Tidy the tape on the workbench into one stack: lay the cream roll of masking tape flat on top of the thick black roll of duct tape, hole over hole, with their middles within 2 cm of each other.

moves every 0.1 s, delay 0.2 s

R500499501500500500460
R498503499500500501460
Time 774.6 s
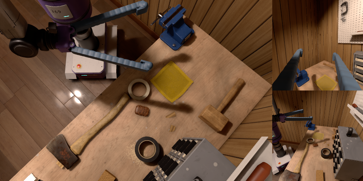C577 R512650334599507508507515401190e400539361

R495508496500501501460
R492516492499502503480
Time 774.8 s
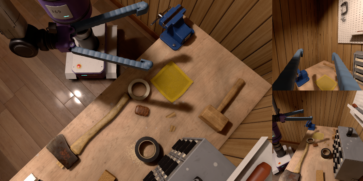C577 R511650334599507508507515401172e400539361

R489524489499503505500
R486530487499504507500
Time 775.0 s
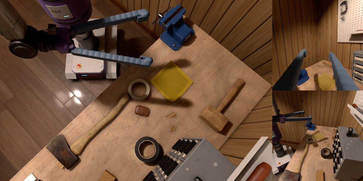C577 R510653333599508507506515401139e400540360

R484535485499506510500
R483539483498507513500
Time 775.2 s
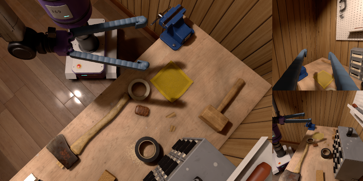C577 R507659330599512505503515401138e398541358

R483540483498508514500
R484541482498509515500
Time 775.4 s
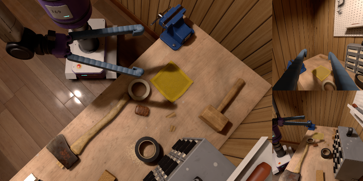C577 R504667326598520500498514401138e397542357

R485543481498510517500
R487543483498509517500
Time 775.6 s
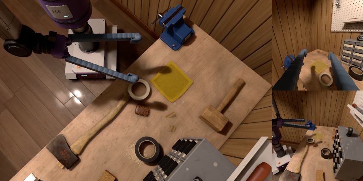C577 R500677322596529494490512401138e396541357

R488544483498509516500
R491542484498508514500
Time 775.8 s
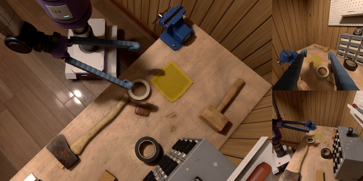C577 R497686318591539487483509402138e396540359

R495537487498507512500
R498531490499505509500
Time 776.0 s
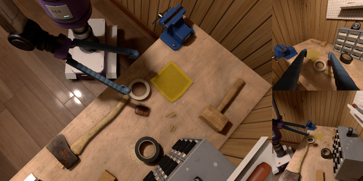C577 R494697314586548482476505403138e399539360

R501526493499504507500
R503520494499503505500
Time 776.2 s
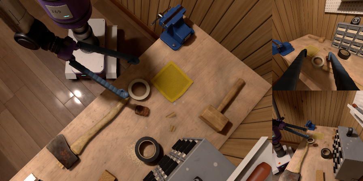C577 R494704312581554478472502404138e402540359

R505514497
R504509499
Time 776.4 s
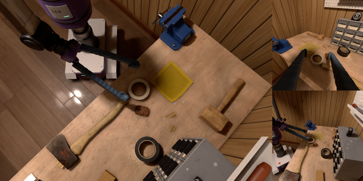C577 R494710310578557476470501405138e405542357

R503506499
R502502500
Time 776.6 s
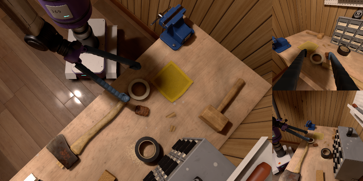C577 R495713309577558475469500405138e408544356

hold
hold
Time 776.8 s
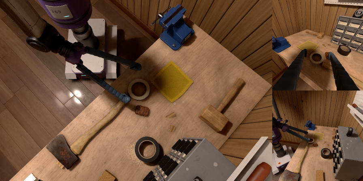C577 R496715309577558475469500405138e409546355

hold
hold
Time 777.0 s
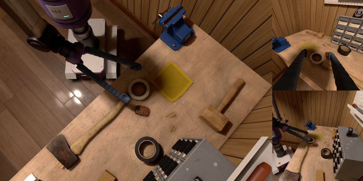C577 R496715309577558475469500405138e409546355

R500498501
R500497501
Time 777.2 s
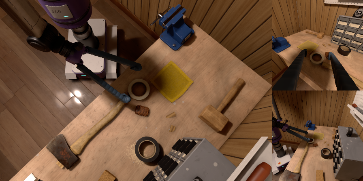C577 R496715309577558475469500405138e409546355

hold
hold
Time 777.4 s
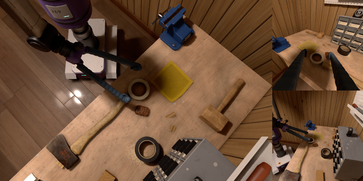C577 R496715309577558475469500405138e409546355

R500498501
hold
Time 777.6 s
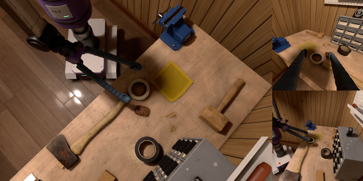C577 R496714309577558475469500405138e409545355

R501500501
R504506499500500501500
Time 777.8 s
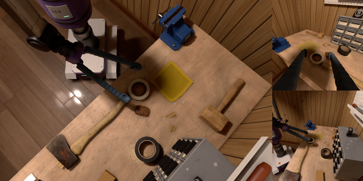C577 R496714309577558475469500405138e409545355

R508513497
R511518496
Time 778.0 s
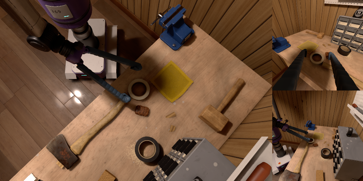C577 R496715309577558475469500405138e409545355

R513522496
R512521497
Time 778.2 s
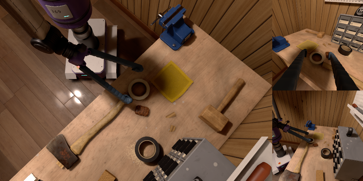C577 R498719308577559475469500405138e411547353

R508519498500501500500
R505516499
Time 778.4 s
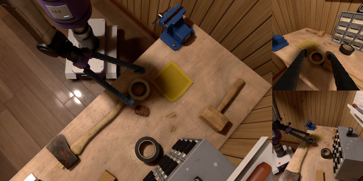C577 R501724307577559475469500405138e414552350

R504513499
R503509500
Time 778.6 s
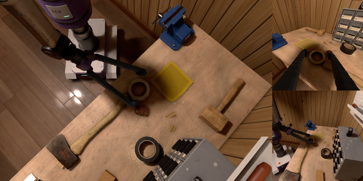C577 R502728307577559475469500405138e417556347

R501504500
hold
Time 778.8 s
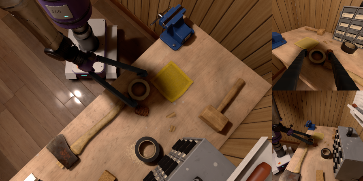C577 R503731307577559475469500405138e418560344

R500500501
R500499501
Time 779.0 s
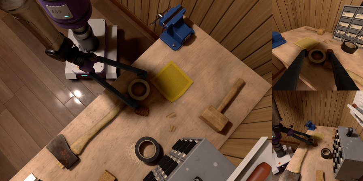C577 R504732306577559475469500405138e419561343

hold
R500498501500500500460
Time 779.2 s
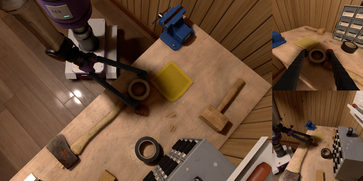C577 R504732307577559475468500405138e419561343

R500498501500500500460
R500499500500500500460
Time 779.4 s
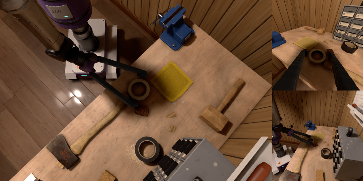C577 R504732306577559475468500405138e419561343

R500499500500500500460
R499499500500500500490
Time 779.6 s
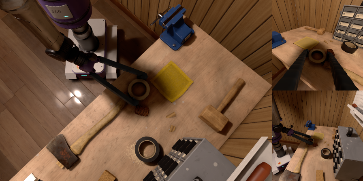C577 R504732307577559475468500405110e419561343

R500499501500500500490
R500497501500500500490
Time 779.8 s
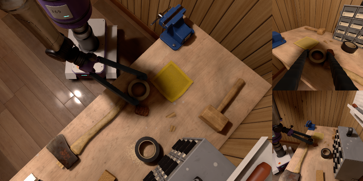C577 R504732306577559475469500405110e419561343

R500490501
R500482501
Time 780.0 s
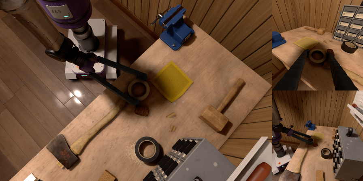C577 R504732306577559475469500405110e419561343

R500472501
R501464498
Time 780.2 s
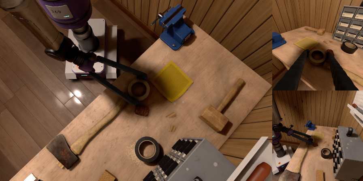C577 R504730306577559475468500405110e419560344

R501457491500501500500
R502456482
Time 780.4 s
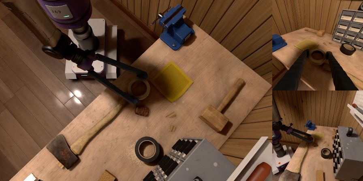C577 R504724306577559475468500405110e418555348

R503464470499503500500
R504474460499504499500
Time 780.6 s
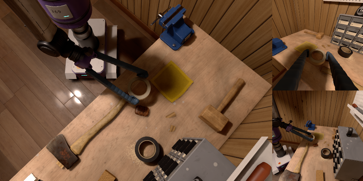C577 R504714303576559474467500405110e416548355

R506485454499505499500
R505493451499506499500
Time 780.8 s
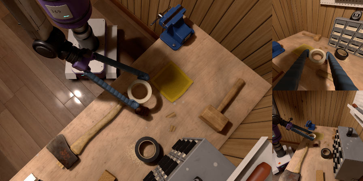C577 R505708296575560473466500406110e414542360

R506496450499507499500
R506497451499508500500
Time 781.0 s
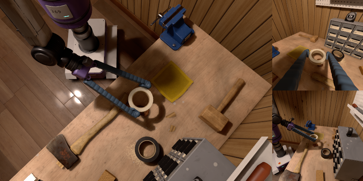C577 R506706285575559471463501407110e413542359

R506497451498508500500
R506497451498507500500
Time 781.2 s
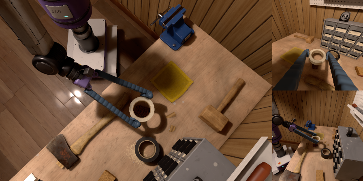C577 R507705274574559468459501409110e414545357

R506499451499506500500
R506499452499505500500
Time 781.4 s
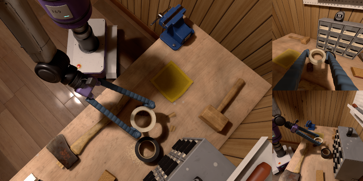C577 R509705263572559464455501411110e415547355

R505500457498505499500
R504502463498504499500
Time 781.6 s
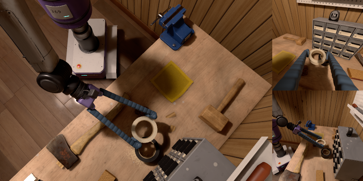C577 R510705252570560462452501412110e416551352

R504506471
R503509479
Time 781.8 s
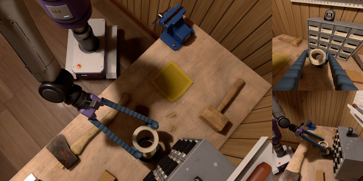C577 R511706243570559460449501414110e417554348

R501510487
R501509493
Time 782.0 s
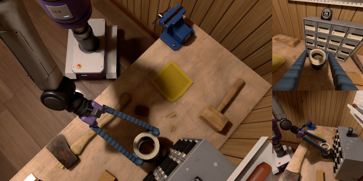C577 R512708237569559459449500414110e418558345

R500507498
R500503500
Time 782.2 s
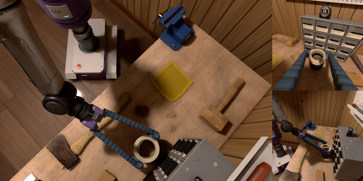C577 R512711234569559459449500414110e418562343

R500500502
hold
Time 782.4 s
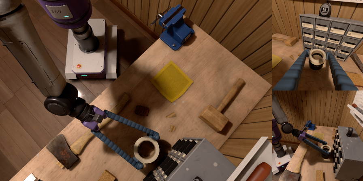C577 R512713233569559458448500414110e419563341

hold
hold
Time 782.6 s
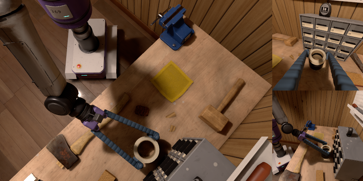C577 R512713234569559458448500414110e419564341

R501503501
R502508500
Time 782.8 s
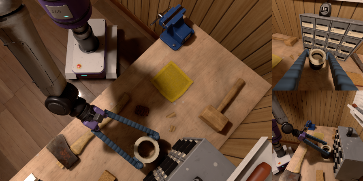C577 R512713234569559458448500414110e419564341

R503511500
R502509500
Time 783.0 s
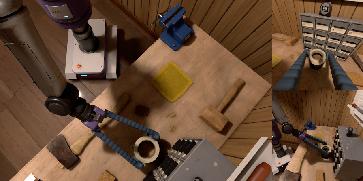C577 R512714234569559458448500414110e419564341

R501507501
R501506501
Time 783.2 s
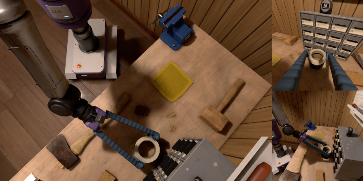C577 R513717233569559458448500414110e420566339

R500505501
R500503501
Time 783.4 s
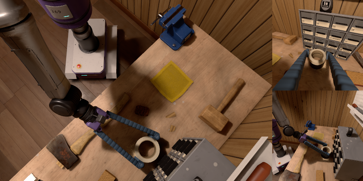C577 R513719233569559458448500414110e420568339

hold
R500499501500500501500
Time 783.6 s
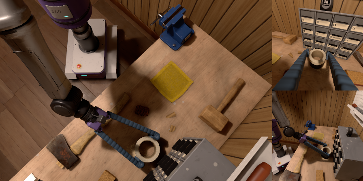C577 R513721233569559458448500414110e421569338

hold
hold
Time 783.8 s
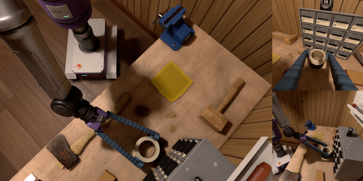C577 R513721233569559458448500414110e421569338

R500499501500500500524
hold
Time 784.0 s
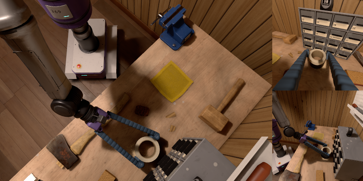C577 R513721233569559458448500414110e421569338

hold
hold
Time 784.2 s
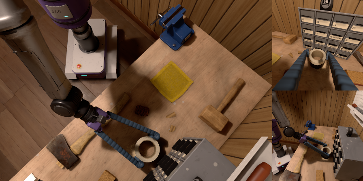C577 R513721234569559458448500414119e421569338

R499496501
R498491502
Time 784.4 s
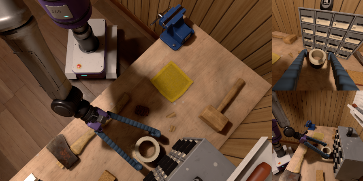C577 R513721233569559458448500414134e421569338

R495483504
R491474506
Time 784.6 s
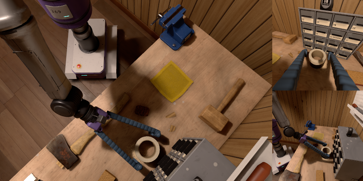C577 R513720234569559458448500414134e421569338

R487468509
R481463513
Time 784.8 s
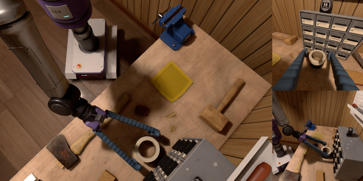C577 R512716234569559458448500415134e420566339

R476460517
R475464517
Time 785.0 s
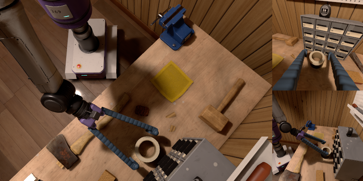C577 R508709236569559458448500415134e417561343

R477471515
R481479512
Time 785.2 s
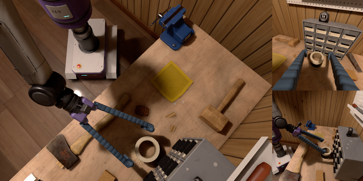C577 R503700240569559457448500415134e413554348

R485483510
R491488507
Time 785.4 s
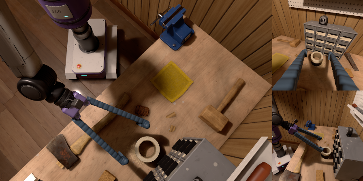C577 R498695243569559457448500415134e410548352

R494491504
hold
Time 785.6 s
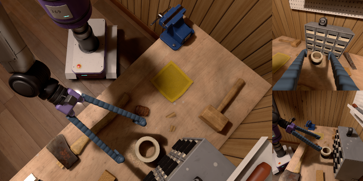C577 R495692244569559458448500415134e407545355

R499498502
hold
